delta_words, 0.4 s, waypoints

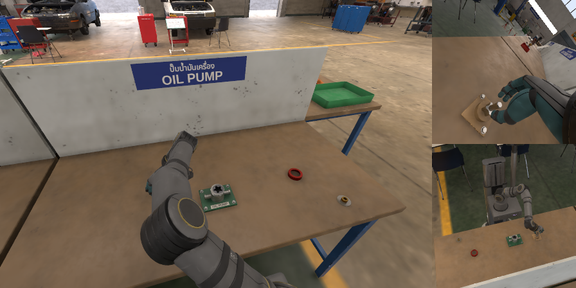R -193 558 428, 0 100 0, -95 0 -30, 28, tips 13 19 105, 20 59 105, 5 60 105. Base. Camera 1434, 0 62 78, 100 0 0

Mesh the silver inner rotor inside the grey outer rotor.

R down 11 close 12t500506500i500492500m500494500 B500500500
